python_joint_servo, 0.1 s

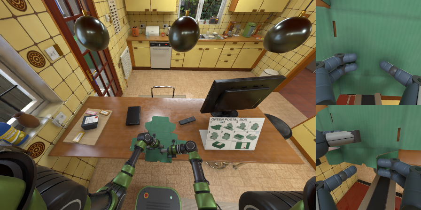R joints -4 -11 96 67 -85 87, 383 -35 56, 0 46 -89, 1 -89 -46, 42, tips 0 -33 129, 12 27 130, -12 27 130. L joints -15 -2 88 39 -74 97, 448 52 4, 7 -1 -100, 1 -100 1, 45, tips 0 31 130, 12 -31 131, -12 -30 131. Torso joints 752. Base. Camera 109 6 927, 68 4 -74, 6 -100 0
right.servo_j([-0.068, -0.184, 1.673, 1.176, -1.488, 1.515])
right.gripper.move(0.042)
right.move_thumb(0.000, -0.033, 0.129)
right.move_index(0.012, 0.027, 0.130)
right.move_middle(-0.012, 0.027, 0.130)
left.servo_j([-0.267, -0.030, 1.530, 0.688, -1.287, 1.691])
left.gripper.move(0.045)
left.move_thumb(0.000, 0.031, 0.130)
left.move_index(0.012, -0.031, 0.131)
left.move_middle(-0.012, -0.030, 0.131)
torso.move(0.752)
base.move(0.000, 0.000, 0.000)

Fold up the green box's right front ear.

right.servo_j([-0.071, -0.160, 1.543, 1.300, -1.462, 1.403])
right.gripper.move(0.047)
right.move_index(0.012, 0.033, 0.131)
right.move_middle(-0.012, 0.031, 0.131)
left.servo_j([-0.271, -0.028, 1.507, 0.685, -1.269, 1.685])
left.gripper.move(0.052)
left.move_thumb(0.000, 0.039, 0.133)
left.move_middle(-0.012, -0.031, 0.132)
